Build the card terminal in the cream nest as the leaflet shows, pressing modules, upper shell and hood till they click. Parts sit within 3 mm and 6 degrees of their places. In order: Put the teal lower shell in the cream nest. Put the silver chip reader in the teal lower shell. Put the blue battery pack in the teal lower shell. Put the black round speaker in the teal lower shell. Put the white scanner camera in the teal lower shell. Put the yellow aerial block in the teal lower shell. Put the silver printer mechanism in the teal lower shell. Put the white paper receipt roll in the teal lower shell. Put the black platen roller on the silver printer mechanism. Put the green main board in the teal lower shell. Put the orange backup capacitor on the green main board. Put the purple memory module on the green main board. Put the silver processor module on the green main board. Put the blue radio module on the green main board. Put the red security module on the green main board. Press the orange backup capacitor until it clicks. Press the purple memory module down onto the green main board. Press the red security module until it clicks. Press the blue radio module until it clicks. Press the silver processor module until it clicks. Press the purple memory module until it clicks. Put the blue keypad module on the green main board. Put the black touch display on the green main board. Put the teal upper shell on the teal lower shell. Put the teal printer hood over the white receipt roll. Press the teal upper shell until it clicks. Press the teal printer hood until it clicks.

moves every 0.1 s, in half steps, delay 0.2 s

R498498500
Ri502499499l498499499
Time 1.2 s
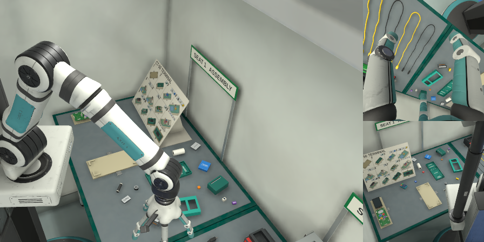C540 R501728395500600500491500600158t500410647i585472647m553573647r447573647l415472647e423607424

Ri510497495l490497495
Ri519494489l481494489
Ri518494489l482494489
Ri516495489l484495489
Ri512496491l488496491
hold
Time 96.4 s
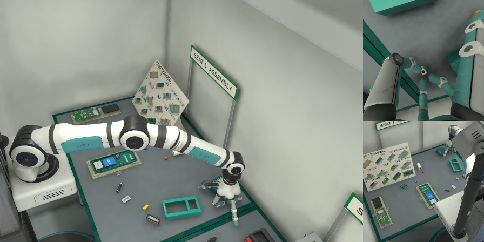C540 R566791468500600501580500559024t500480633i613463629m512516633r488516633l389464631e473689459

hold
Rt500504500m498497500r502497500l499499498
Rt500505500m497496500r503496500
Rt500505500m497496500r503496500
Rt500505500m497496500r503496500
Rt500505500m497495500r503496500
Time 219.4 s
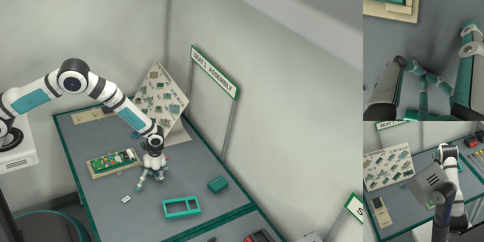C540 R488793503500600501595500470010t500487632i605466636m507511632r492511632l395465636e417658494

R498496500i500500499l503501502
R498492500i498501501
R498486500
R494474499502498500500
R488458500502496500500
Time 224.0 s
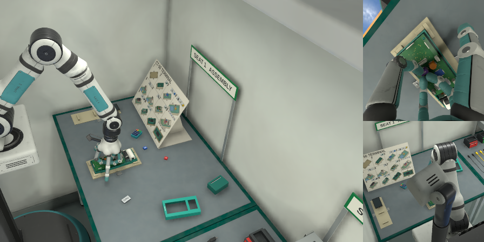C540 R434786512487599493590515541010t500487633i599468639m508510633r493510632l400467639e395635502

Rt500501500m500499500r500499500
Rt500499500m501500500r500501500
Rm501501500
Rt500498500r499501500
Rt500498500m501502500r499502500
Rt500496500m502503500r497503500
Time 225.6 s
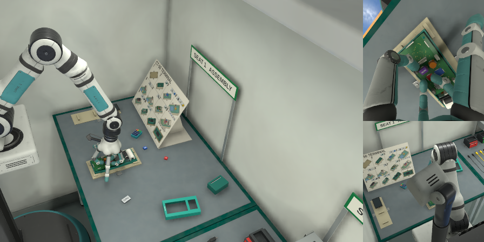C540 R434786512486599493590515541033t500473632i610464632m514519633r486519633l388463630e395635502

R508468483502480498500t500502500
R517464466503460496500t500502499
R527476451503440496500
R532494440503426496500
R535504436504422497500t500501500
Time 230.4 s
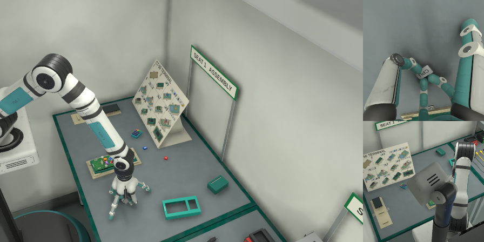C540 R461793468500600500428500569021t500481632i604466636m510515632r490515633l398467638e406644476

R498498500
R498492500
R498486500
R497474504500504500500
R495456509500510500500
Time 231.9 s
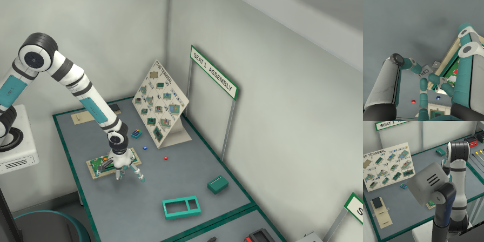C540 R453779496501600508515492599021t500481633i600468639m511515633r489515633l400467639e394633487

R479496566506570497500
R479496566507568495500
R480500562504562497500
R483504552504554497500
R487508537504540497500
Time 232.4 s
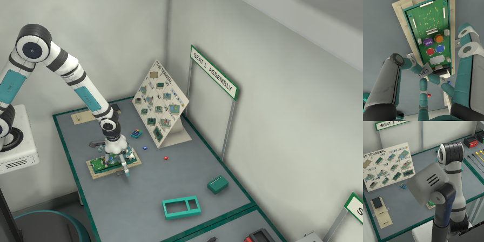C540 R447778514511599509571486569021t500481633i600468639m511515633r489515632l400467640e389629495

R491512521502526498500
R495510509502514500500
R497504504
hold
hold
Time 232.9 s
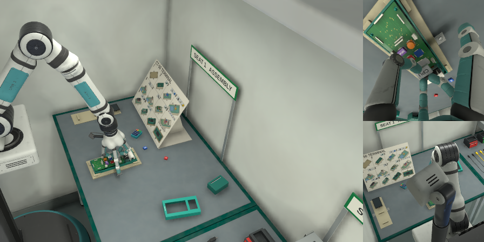C540 R445781522514599508587484546021t500481633i600468639m511515633r489515632l401467640e388630501

hold
R500498498
hold
R501498496
hold
R501498496
hold
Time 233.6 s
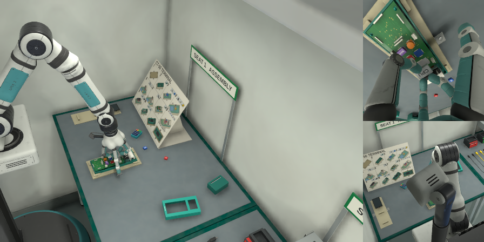C540 R445780522514599508587484546021t500481633i600468639m511515633r489515632l401467640e388630501

hold
R496502497502498502500
R496502499504496503500
R496502499504496503500
R496502497
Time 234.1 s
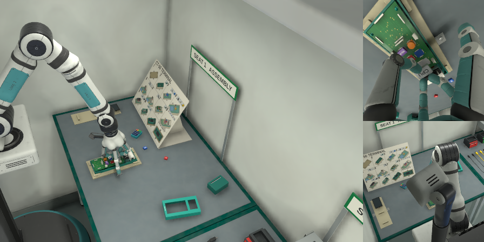C540 R445781522513599509587484547021t500481633i600468639m511515633r489515632l401467640e388630500

R498502498
R498504498
R498508498
R498510498
R500510498
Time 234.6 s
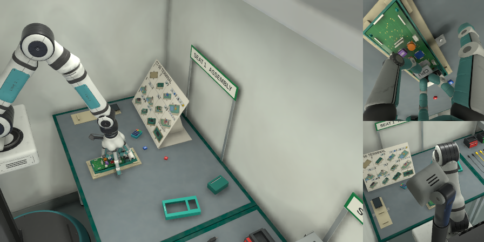C540 R444782522512599510586484548021t500481633i600468639m511515633r489515632l401467640e390631500

R500510498
R498510500
R498506500
hold
hold
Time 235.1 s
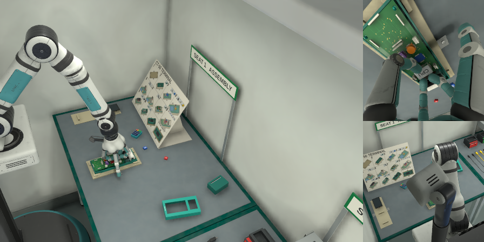C540 R444785522512599510586484548021t500481633i600468639m511515633r489515632l401467640e392633501

Rt500501499r500499499
Rt500500499m499500500r500500501
Rt500499500m500501500r500501500
Rm501501500r499501500
Rt500498501m502501500r499501500
Rt500498500m502501500r498501500
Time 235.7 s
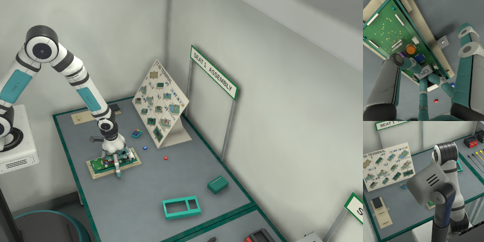C540 R444785522512599510586484548022t500481632i600468639m511516633r489515633l401467640e392633501

Rt500498500m501502500r498502500
hold
hold
hold
R498494498
R498484498
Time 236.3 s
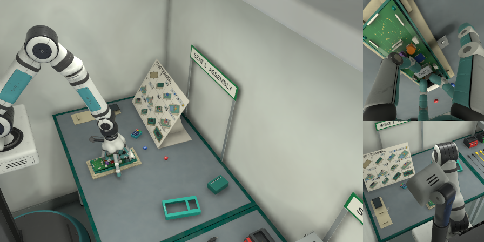C540 R444785522512599510586484548028t500478632i600468639m513518633r487518633l401467640e392633501

R506474503500498502500i506498496m501500500l494498496
R519464513499496504500i508497494l491497493
R537468529497494504500i508497494l490497492
R556480548493492505500i507498495l492498494
R571494558493488507500i505498496
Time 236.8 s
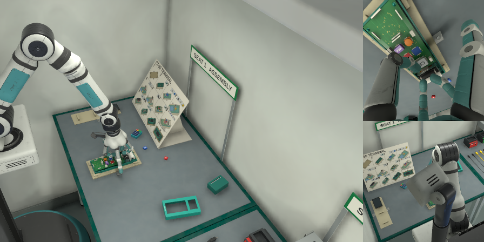C540 R447779524510599510585486550028t500478632i605466635m513518633r487518633l394465635e390631501

R575504560493488509500i504499497l497499498
R571512558493488507500i502499498
R567518555493488505500
R557524546493490505500
R542530534496494503500i502499498
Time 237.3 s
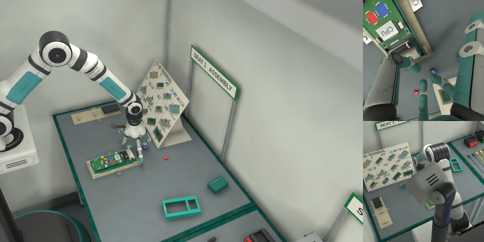C540 R466780540503600503580496560029t500478632i613463629m513518633r487518633l388464630e399641509

R525530521i503499497
R511524509500498500500
R502514500i501500499
R500506498i501500499
hold
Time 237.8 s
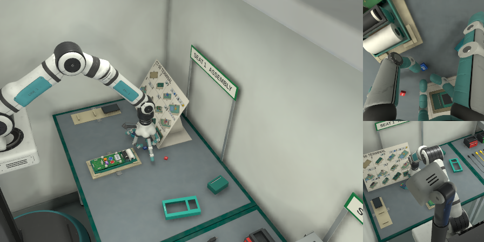C540 R474787547500600500578500563029t500478632i612463630m513518633r487518633l388463629e408654516

hold
hold
R498510498
R498520498
R500520498
R500512498
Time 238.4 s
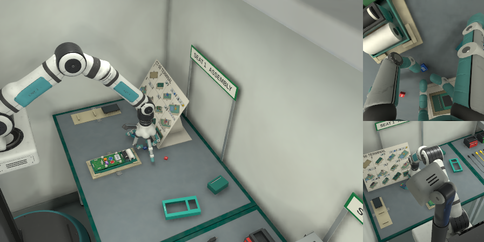C540 R474789547500600500577500563029t500478632i611464631m513518633r487518633l388463629e408655516

R498506498
hold
hold
hold
hold
Rt500503500m498497500r502497500
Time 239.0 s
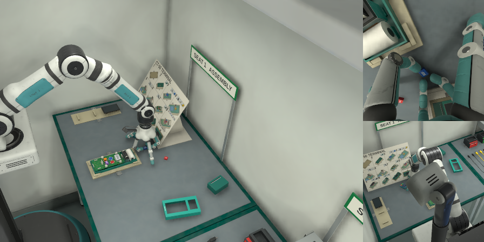C540 R474793547500600500577500563029t500478632i611464631m513518633r487518633l388463629e410657517

Rt500507500m495494500r504494500
Rt500510500m494492500r506492500
R498500498t500501500m499499499r501499499
Rt500502499i499500501m498498498r502498498l504501503
R498500498502500500500t500502498i497501502m498497497l506502505
Ri496501503r502498499
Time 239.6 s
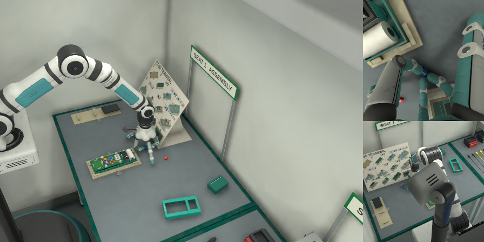C540 R474793547500600500577500563016t500484633i611464631m510513633r490513633l388463629e410657517

Ri497501503l504501504
Ri494502504l504501503
Rl505502504
Ri496501503
Ri498501502l503501502
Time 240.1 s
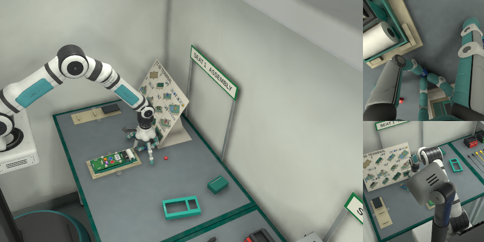C540 R474793547500600501577500563016t500484632i604466636m509513633r491513632l395466636e410657517

hold
Ri498501501
Rr501497499l501500501
Rl502501501
R500494498i499500500r501497498
R500488498
R503480494
R506472489
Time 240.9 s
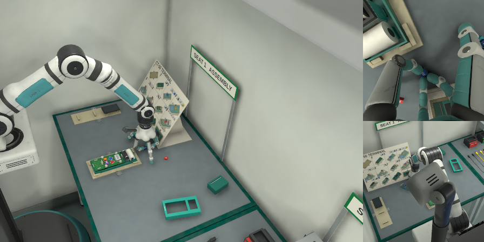C540 R474792547500600501577500563015t500484633i600468639m509513633r490512633l400468639e410657516

R518476474
R536490458i502499500m499499499r502498498l498499499
R543506451
R536516454498500500500
R525520467i503499498
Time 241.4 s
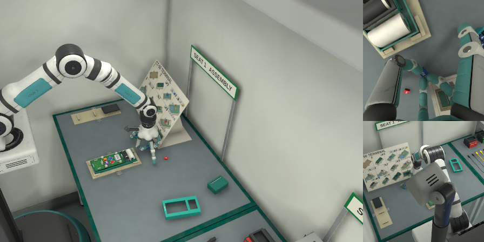C540 R479788542500600501577499563015t500484633i600467639m509513633r490512633l400468639e410655513

R513516481i504499496
R505512491
hold
hold
hold
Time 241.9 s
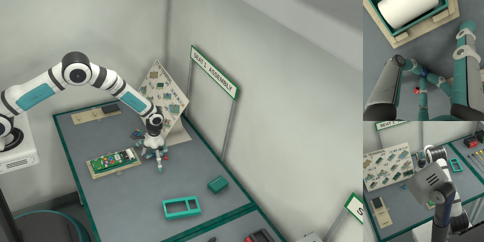C540 R486792535500600500577500563015t500484633i603466638m509513633r490512633l398467638e415660510

hold
R498498500
R496498499
hold
R498498500
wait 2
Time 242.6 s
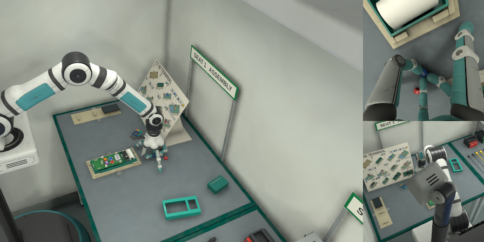C540 R485793535500600500577500563015t500484633i602467639m509513633r490512633l398467638e414660510

Rt500502499i504499497m499499500
Rt500501500i501500499r500499500
Rt500499500i501500500m500501500r500501500
Rm501501500r499501500
Rt500498500
Rt500496500i505498496m503503500r497504500l495498496
Rt500496500i508497494m503504500l492497494
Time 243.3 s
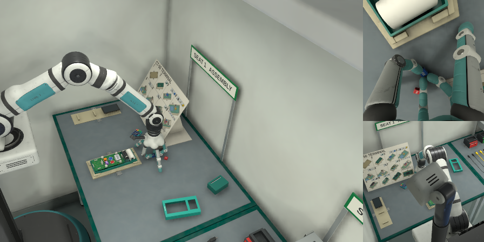C540 R485793535500600500577500563016t500483633i601467639m509513633r490513633l398467638e414660510

Ri508497493l491497493
Ri506498494r499502500
Rl496499497
hold
Ri505499496
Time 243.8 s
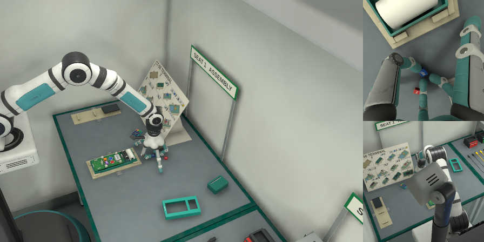C540 R485793535500600500577500563026t500479633i608465633m513517633r487517633l389464631e414660510

R498494498
R498484498i503499498l499500499
R498470498500504500500i503499497
R493450493500522500500
R484438486500542500500l498499498
R478450481500560500500
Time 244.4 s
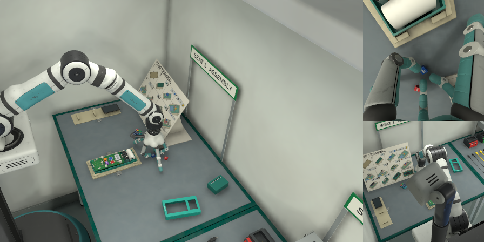C540 R485789535500600500578500562026t500479633i611464631m513517633r487517633l389464631e413658510

R475472479500574500500
R475488477500580500500
R475494477500580500500
R473498476500580500500
R475498479500580500500
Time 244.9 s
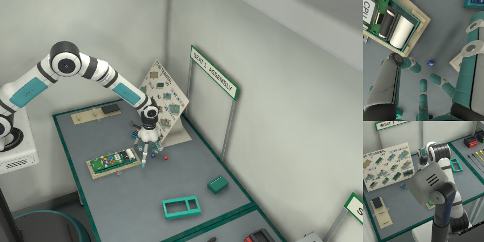C540 R480779530501600500600499508026t500479633i613464629m513517633r487517633l387463629e407648506

R480498481500580500500
R486498486500580500500
R489500491502580500500
R496498497502580500500
R504498503500580500500
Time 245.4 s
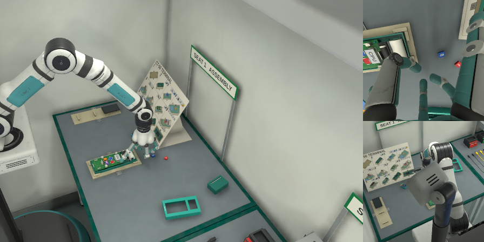C540 R474779525500600500578500437026t500479633i613464629m513517633r487517633l387463629e405645504

R509498509500580500500
R516498514500580500500
R520500519500580500500
R522500519500580500500
R522498519500578500500
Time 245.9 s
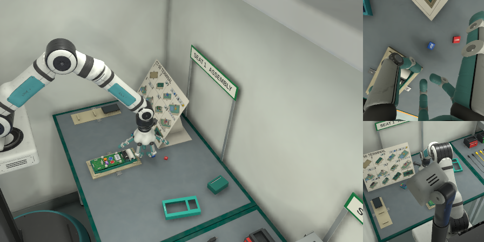C540 R476779527500600500512500401026t500479633i613464629m513517633r487517633l387463629e405646505

R522504519500578500500
R522512519500576500500
R518524516500566498500
R513532512500550498500
R507532505500530500500
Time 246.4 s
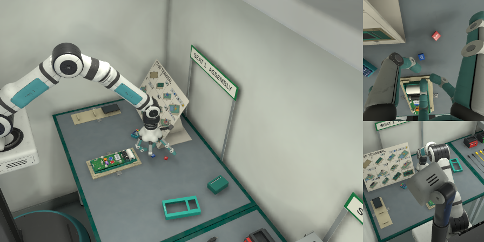C540 R482780532499600500447500415026t500479633i613464629m513517633r487517633l387463629e409651508

R502526500500512500500
R500514500
hold
hold
hold
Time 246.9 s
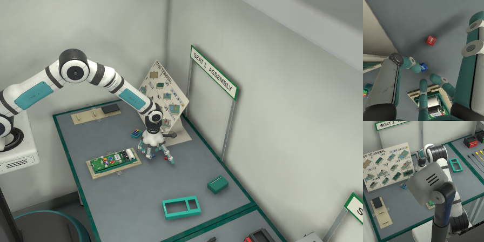C540 R484788534500600500422499437026t500479633i613464629m513517633r487517633l387463629e413657510

R498510498502502498500
R498520498
R498520498
R498514498
R498506498
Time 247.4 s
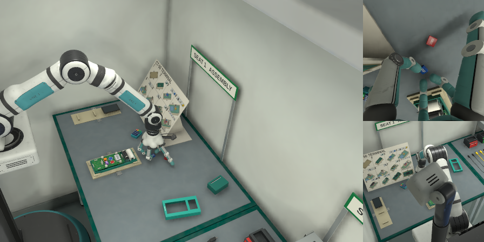C540 R484791534500600501422501437026t500479633i613464629m513517633r487517633l387463629e413658510

hold
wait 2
R500500498t500502500m499498500r501499500
Rt500506500m497495500r503496500
R498500500t500506500m495493500r505493500
Rt500505500m496496500r503496500
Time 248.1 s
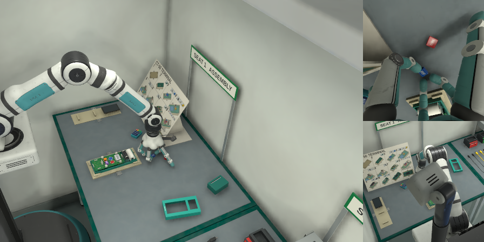C540 R484793534500600501422501437026t500479633i613464629m513517633r487517633l387463629e414660510

Rr503496500
Rt500502498i499500501m498498498r501499498l501500500
Rt500503497i495501505m498497497r501498497l503501503
Ri494502505l504502504
Ri494502505l503501503
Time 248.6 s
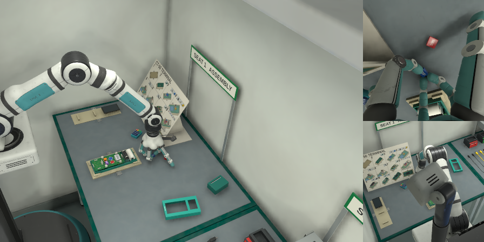C540 R484793534501600501422501437016t500484634i613464629m509513634r491513634l388463630e414660510

Ri495502504m499498498l503501502
R498498498i495502504r501498499l503501502
R498496498
R498490498i496501503m500497499l505502503
R498482498
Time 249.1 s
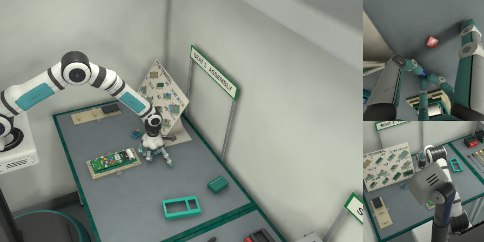C540 R484793534500600501422501437016t500485632i604466637m509513633r490513632l394466635e414660510

R496468497500498500500l505502503
R490456497500492500500
R471442490500476500500
R448440485500458500500
R430454481500444500500
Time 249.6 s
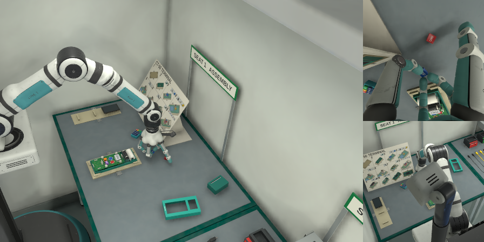C540 R483785534501600501425501433016t500485633i601467639m510512633r490513633l400468639e411655509

R422474478500438502500
R421488475500436502500
R421496475500434500500m498499499
R418498477500434500500
R418500477498436502500
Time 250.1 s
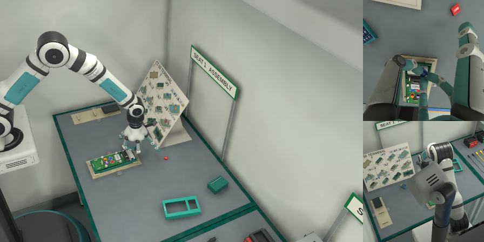C540 R463776528500600501472501404016t500485633i601467639m510512633r490513633l400468639e399639505

R422502478498438502500
R426504478500440500500
R436508481500448500500
R449512485500458502500
R469516490500474502500
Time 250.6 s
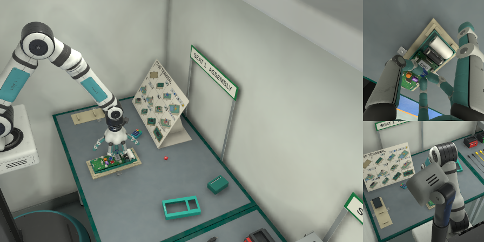C540 R442777522501600500530500405016t500485632i601467639m510512633r490513633l400468639e389631502

R483516494500488500500
R493510495500494500500
hold
hold
hold
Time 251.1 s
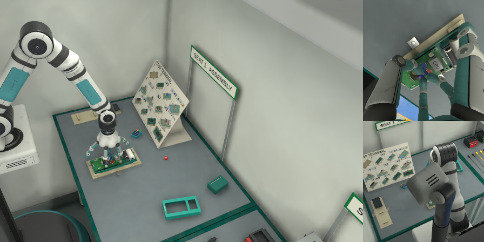C540 R436781520500600500547500412016t500485632i601467639m510512633r490513633l400468639e388630502

R500500500500498500500
R500502502498496500500
R500502502
R500500500498498498500
R500502498
R500504498500500500500
